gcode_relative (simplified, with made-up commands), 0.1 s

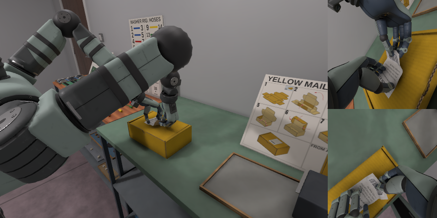R 514 -36 956, -2 70 -71, 2 -71 -70, 0, tips 13 36 105, 18 45 105, 3 43 105, -11 39 102. L 508 28 942, 1 -1 -100, -96 27 -2, 38, tips 13 -13 105, 18 -63 105, 3 -65 105, -11 -66 102. Base. Camera 71 -545 1317, 60 69 -41, 73 -68 -6

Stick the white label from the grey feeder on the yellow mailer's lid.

T1 G91 G1 X0.0 Y0.0 Z0.0 A0.0 B0.0 C0.0 S0.1
T1 M100 (thumb) -0.2 -7.1 3.0
T1 M100 (index) 0.7 5.0 1.9
T1 M100 (middle) -0.4 2.8 1.6
T2 G91 G1 X0.0 Y0.0 Z0.0 A0.0 B0.0 C0.0 S40.4
T2 M100 (index) -0.6 -2.0 0.3
